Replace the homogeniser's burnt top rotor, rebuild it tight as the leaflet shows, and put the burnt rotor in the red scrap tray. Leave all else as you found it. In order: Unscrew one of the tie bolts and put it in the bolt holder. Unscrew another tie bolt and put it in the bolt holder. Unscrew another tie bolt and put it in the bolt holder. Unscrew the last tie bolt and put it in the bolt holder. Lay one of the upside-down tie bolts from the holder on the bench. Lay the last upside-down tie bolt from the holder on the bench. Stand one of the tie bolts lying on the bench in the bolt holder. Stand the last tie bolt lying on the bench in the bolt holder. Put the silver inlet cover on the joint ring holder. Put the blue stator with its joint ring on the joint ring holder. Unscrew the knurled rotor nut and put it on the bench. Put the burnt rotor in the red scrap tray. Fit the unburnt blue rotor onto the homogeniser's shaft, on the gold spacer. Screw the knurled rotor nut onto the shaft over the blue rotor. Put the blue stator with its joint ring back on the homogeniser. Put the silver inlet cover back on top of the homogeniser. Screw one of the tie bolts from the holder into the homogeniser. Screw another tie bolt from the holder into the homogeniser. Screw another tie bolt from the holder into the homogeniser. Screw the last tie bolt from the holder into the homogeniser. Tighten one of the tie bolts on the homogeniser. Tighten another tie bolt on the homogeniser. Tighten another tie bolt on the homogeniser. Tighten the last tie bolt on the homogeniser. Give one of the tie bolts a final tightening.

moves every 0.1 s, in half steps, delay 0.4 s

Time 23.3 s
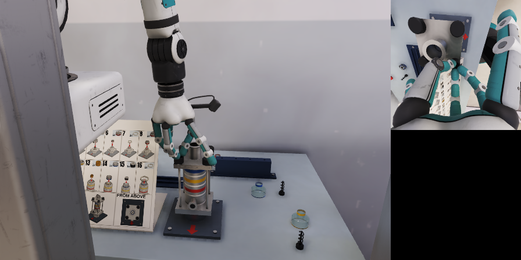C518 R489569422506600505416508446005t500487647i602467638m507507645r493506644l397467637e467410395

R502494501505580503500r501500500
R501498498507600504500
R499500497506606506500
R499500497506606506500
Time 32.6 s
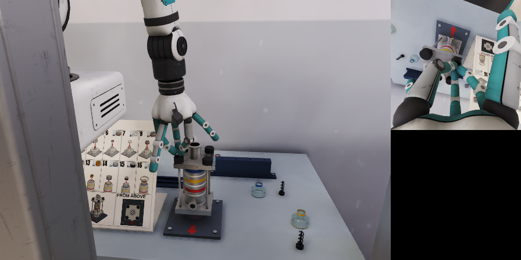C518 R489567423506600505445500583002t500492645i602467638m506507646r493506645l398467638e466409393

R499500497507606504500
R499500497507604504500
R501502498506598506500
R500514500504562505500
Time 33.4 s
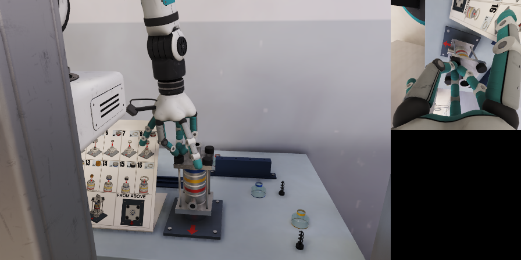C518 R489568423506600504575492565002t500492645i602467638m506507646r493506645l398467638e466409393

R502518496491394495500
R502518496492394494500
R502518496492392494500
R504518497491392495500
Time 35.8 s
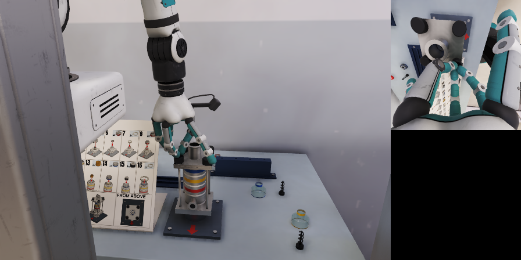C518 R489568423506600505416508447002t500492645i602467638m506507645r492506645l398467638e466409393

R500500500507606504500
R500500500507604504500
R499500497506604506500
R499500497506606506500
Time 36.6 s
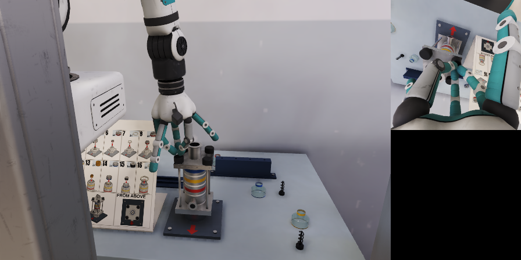C518 R489567423506600505445500583002t500492645i602467638m506507646r493506645l398467638e466409393

R499500497508604506500
R499500497508606506500
R501502498506598506500
R500512500504562502500
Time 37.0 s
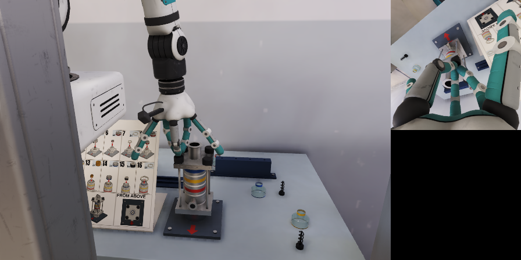C518 R489567423507600505519494598002t500492645i602467638m506507646r493506645l398467638e466409393

R501522498500516500500
R499518497496460498500
R499518497495418497500
R501518498493396496500
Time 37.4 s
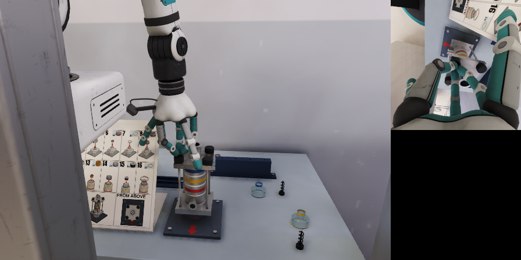C518 R489568423506600505579492561002t500492645i602467638m506507646r493506645l398467638e467409394

R502518496493392496500
R502518496492392494500
R502518496492392494500
R504518497491392495500
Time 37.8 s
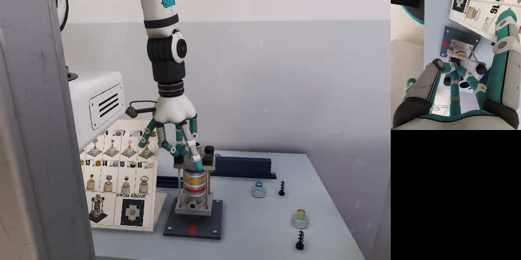C518 R489569423506600505561492579001t500493644i602467638m505507645r492505645l398467638e467410395

R505518498491394495500
R505518498494392494500
R504518500494392494500
R504518500492392494500
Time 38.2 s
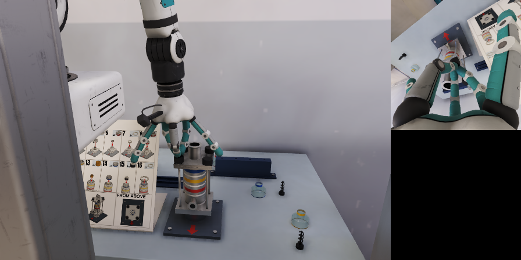C518 R489569423506600505478496598001t500493644i602467638m504507644r492505645l398467638e467410394

R506518501492392494500
R505518503493392496500
R505518503493392496500
R505516503494392494500
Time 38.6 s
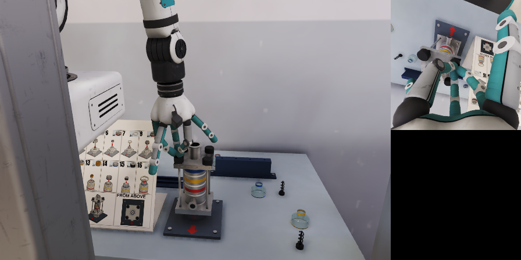C518 R488569423506600505416502555000t500492644i602467638m505506644r492505644l398467638e467410394

R505516503496400495500
R504516500497436496500
R504516500498474499500
hold
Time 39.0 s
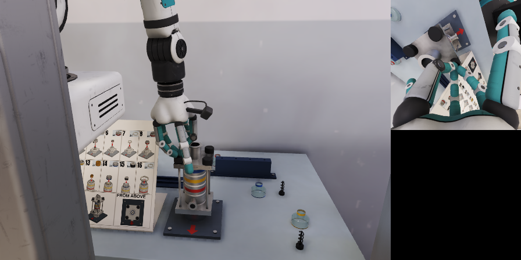C518 R488569423506600504401506490000t500493644i602467638m505506644r492504644l398467638e467410394

hold
R504502500
R504490500500506500500
R503490499502542501500
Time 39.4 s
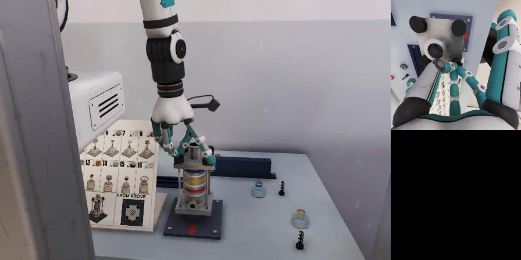C518 R489569423506600505416508446000t500493644i602467638m504505643r492503643l398467638e467410394

R499494497505580503500
R499498497507600504500
R501498498506604506500
R501498498506606506500
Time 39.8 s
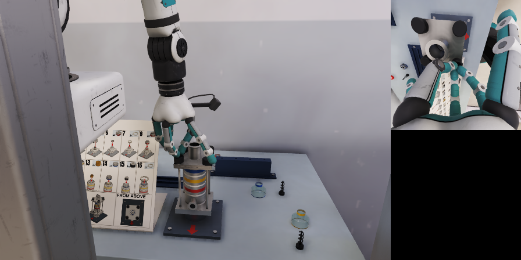C518 R489568423506600505414507450002t500492645i602467638m506507645r492506645l398467638e466409393

R501500498507606504500
R501500498507604504500
R501500498506604506500
R501498498506606506500
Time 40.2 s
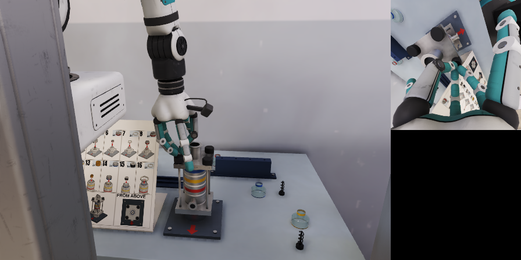C518 R489567423506600504402505520002t500492645i602467638m506507646r493506645l398467638e466409393

R501500498506606506500
R498500499507604504500
R498500499507604504500
R499498497509604505500
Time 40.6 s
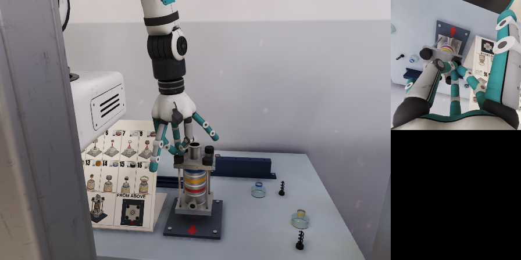C518 R489567423506600504445500583002t500492645i602467638m506507646r493506645l398467638e466409393

R501498498508606506500
R501500498506606506500
R501502498506598506500
R501514498505560503500
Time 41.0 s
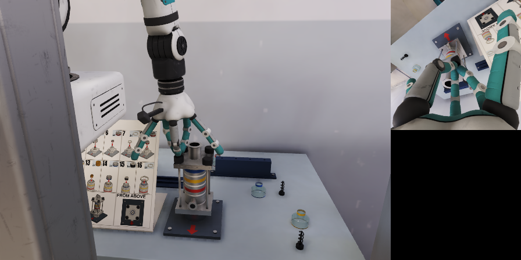C518 R489567423506600505519494598002t500492645i602467638m506507646r493506645l398467638e466408393

R499524497502516501500
R499518497496460498500
R499518497493416496500
R501518498493396496500
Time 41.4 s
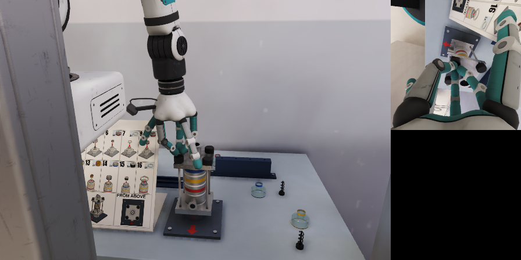C518 R489568423506600505579492560002t500492645i602467638m506507646r493506645l398467638e467409394

R501518498493394496500
R502516496492394494500
R502516496492392494500
R504518497491392495500
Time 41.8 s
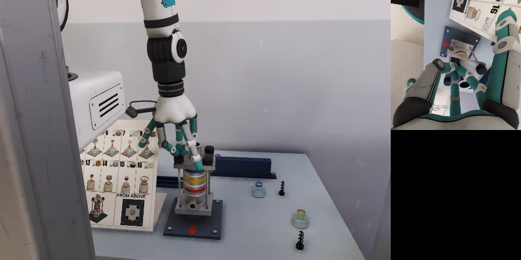C518 R489569423506600505553492584001t500493644i602467638m505507645r492506645l398467638e467410394

R504518497491392495500
R505518498492392494500
R504518500494392494500
R504518500493392496500
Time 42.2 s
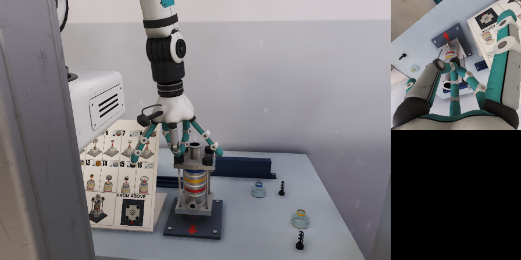C518 R489569423507600506488495599001t500493644i602467638m504507644r492505645l398467638e467409394

R506518501492390494500
R506516501494392494500
R505516503494392494500
R505516503494390494500
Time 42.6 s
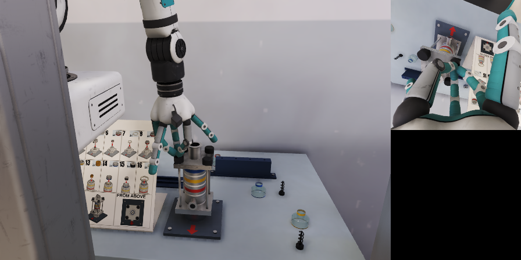C518 R488569423506600505422502563000t500493644i602467638m504506644r492504644l398467638e467410394

R504516500494398494500
R504516500495436497500
R504516500498474499500
hold
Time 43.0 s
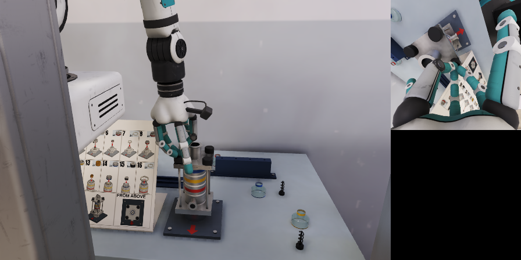C518 R488569423506600505402507480000t500493644i602467638m505506644r493504644l398467638e467410394

hold
R504502500
R504490500500506500500
R503490499502542501500
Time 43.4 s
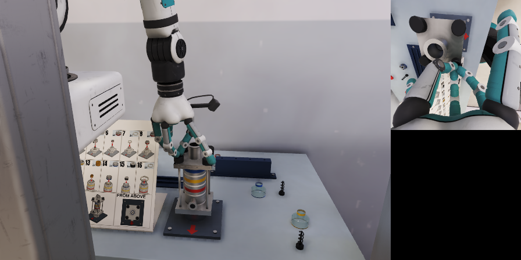C518 R489569423506600505417508445000t500493644i602467638m504505643r492503643l398467638e467410394

R501494498504580505500
R501496498506600506500
R501498498507604504500
R501500498507606504500
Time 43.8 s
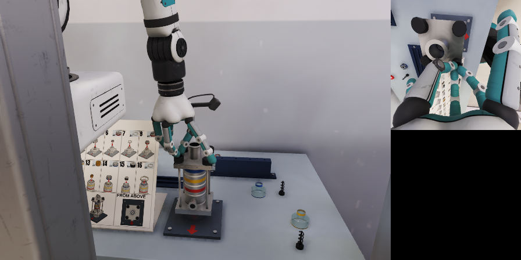C518 R489568423506600505414508450002t500492645i602467638m506507645r492506645l398467638e466409393

R498500499506606506500
R500500500506606506500
R501500498507604504500
R501500498507604504500
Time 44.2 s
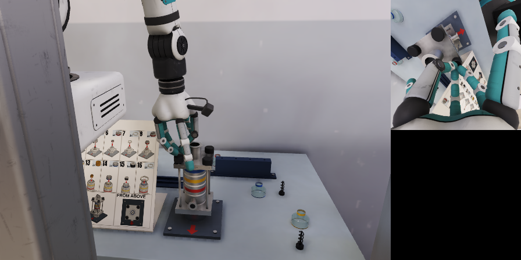C518 R489567423506600505402505520002t500492645i602467638m506507646r493506645l398467638e466409393

R499498497508604506500
R501498498508604506500
R501500498506606506500
R501500498506606506500
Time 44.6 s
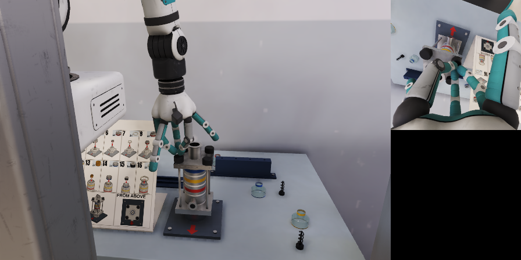C518 R489567423507600505445500583002t500492645i602467638m506507646r493506645l398467638e466409393

R499500497506604506500
R499500497507604504500
R501502498507598504500
R500512500503562504500
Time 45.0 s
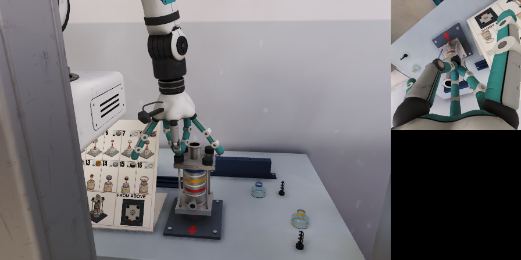C518 R489567423506600505519494598002t500492645i602467638m506507646r493506645l398467638e466409393

R501522498501516503500
R499518497498460499500
R499518497496418495500
R501518498494396494500
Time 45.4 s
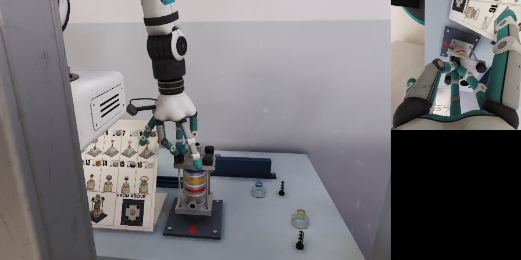C518 R489568423506600505579492561002t500492645i602467638m506507646r493506645l398467638e467409394

R501518498491392495500
R502516496491392495500
R504518497492392494500
R504518497492394494500
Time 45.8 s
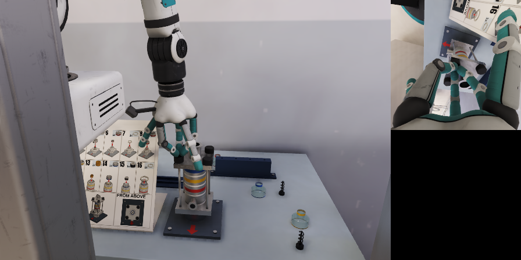C518 R489568423506600506553492584001t500493644i602467638m505507645r492505645l398467638e467409394

R504518497491394495500
R505518498493392496500
R504518500494392494500
R504518500494390494500
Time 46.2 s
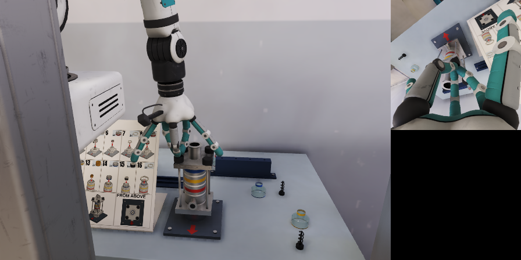C518 R489568423506600505488496599001t500493644i602467638m504507644r492505645l398467638e467409394

R504518500494392494500
R505518503494392494500
R505518503494392494500
R505516503494392494500
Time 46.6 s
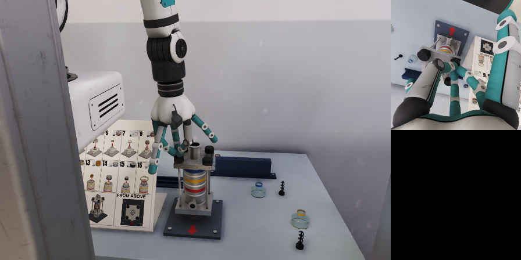C518 R488568423506600505416502555000t500492644i602467638m505506644r492504644l398467638e467409394

R505516503494400494500
R504516502496436495500
R504516500498474499500
hold
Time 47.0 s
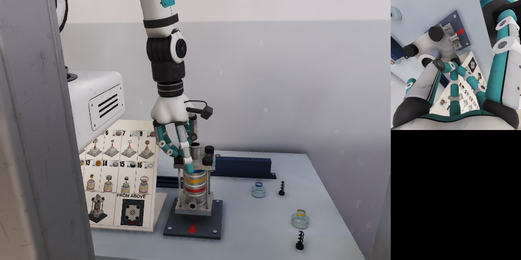C518 R489569422506600505401506490000t500493644i602467638m505506644r492504644l398467638e467410394

hold
hold
R504502500
R504490500500506500500
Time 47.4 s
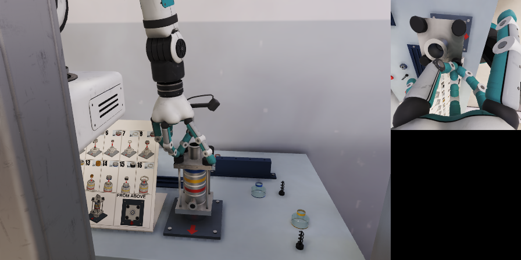C518 R489569423506600505417508445000t500493644i602467638m504506643r492503643l398467638e467410394

R503490499504542502500
R499494497505582503500
R499498497506600506500
R501498498506604506500
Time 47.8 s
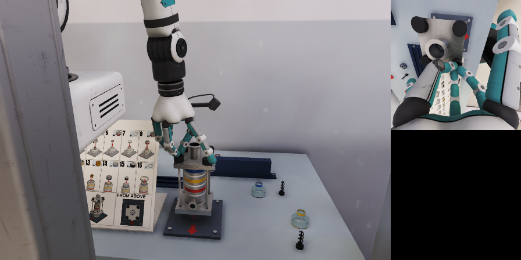C518 R489568423506600505416508447002t500492645i602467638m506507645r492506645l398467638e466409393

R501498498506606506500
R501498498507606504500
R501500498507604504500
R500500500506604506500
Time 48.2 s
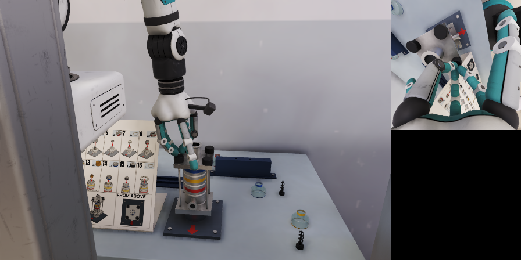C518 R489567423506600505401505511002t500492645i602467638m506507646r493506645l398467638e466408393

R500500500506606506500
R499500497506606506500
R499500497506604506500
R501500498507604504500
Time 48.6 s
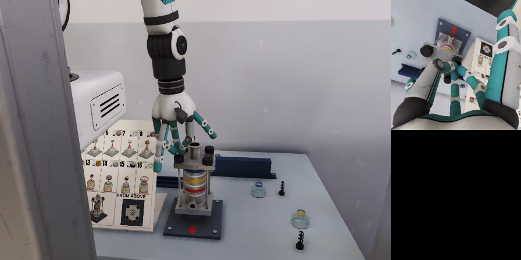C518 R489567423506600505429501571002t500492645i602467638m506507646r493506645l398467638e466408393

R501500498507604504500
R499500497506606506500
R499498497508606506500
R501500498507598504500
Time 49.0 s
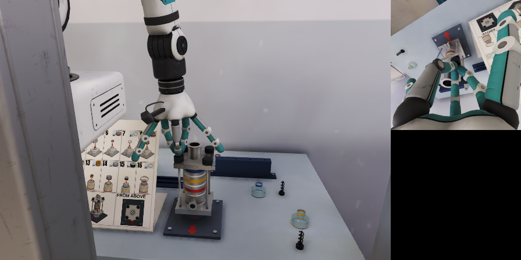C518 R489567423506600505509495599002t500492645i602467638m506507646r493506645l398467638e466408393

R501514498504562502500
R500524500502516501500
R500518500498460499500
R499518497495416497500
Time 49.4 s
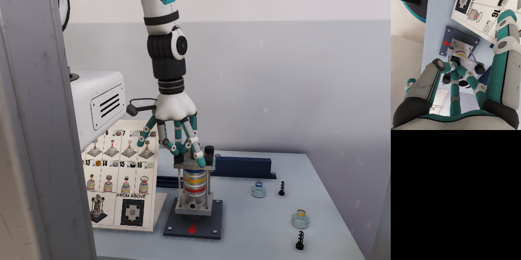C518 R489567423506600505575492565002t500492645i602467638m506507646r493506645l398467638e466408393

R501518498493396496500
R501518498491394495500
R501518498492392494500
R502518496492392494500
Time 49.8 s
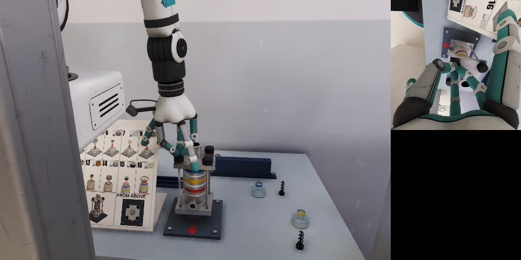C518 R489568423506600505568492573001t500493644i602467638m505507645r492505645l398467638e467409394

R504518497491392495500
R504518497491392495500
R504518500493392496500
R504518500493394496500
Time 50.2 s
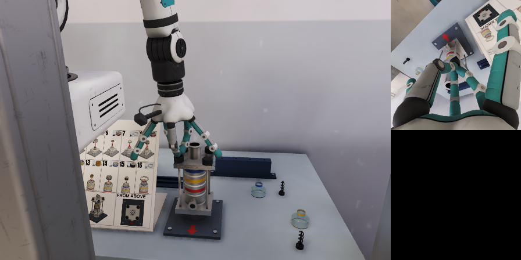C518 R489568423507600505498495600001t500493644i602467638m504507644r492505645l398467638e467409394

R504518500494392494500
R504516497494392494500
R505516498492392494500
R505516498492392494500
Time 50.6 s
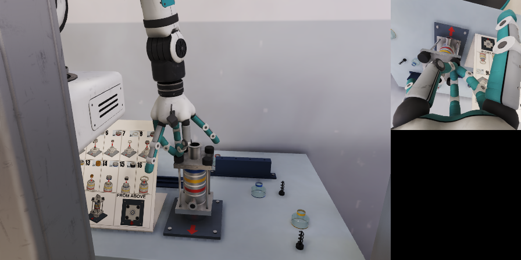C518 R489568423506600505422501563000t500493644i602467638m504506644r492504644l398467638e467410394

R505516498494392494500
R505516498493400496500
R504516497495436497500
R504516497498474499500
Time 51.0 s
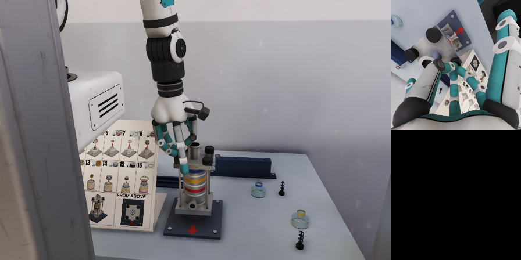C518 R488569423507600505401507490000t500493644i602467638m504506643r492503644l398467638e467410394

hold
hold
R505496496495502504500m502501502r502503502l500500499
R506478497494508508500t500494502i503499498m505504503r499506503l497499498
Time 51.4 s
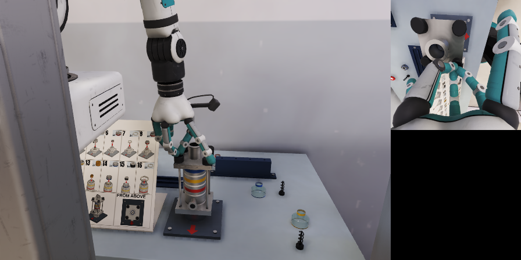C518 R489569423506600505416508446000t500493644i602467638m503506643r491503643l398467638e467410394

R504466500493514510500t500488502i507497494m507510502r496511502l492497494
R502464501495524509500t500484501i510497492m509513501r493515501l490497492
R500478500497552505500t500487501i508497493m508511501
R499492497499580502500l496499496
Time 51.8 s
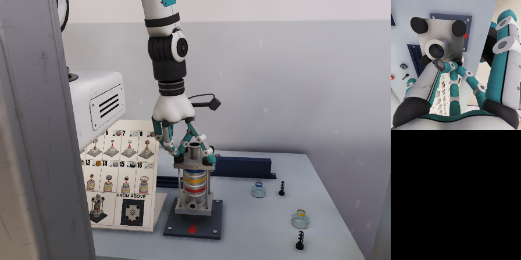C518 R489568423504600503415506447002t500492645i602467638m505507645r491505645l399467638e467409394

R499500497500590500500
R501504498500584500500i502499498l497499497
R501520498500554500500i503499497r500501500l497499497
R501538498500522500500l496499496
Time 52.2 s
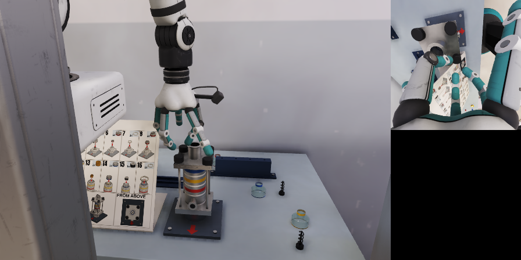C518 R489562423500600500402500482034t500474647i611464630m515520647r485519646l389464631e464407389

R500544500500506500500i501500499l497499497
R500540500i501500499
R501524498
R499508497
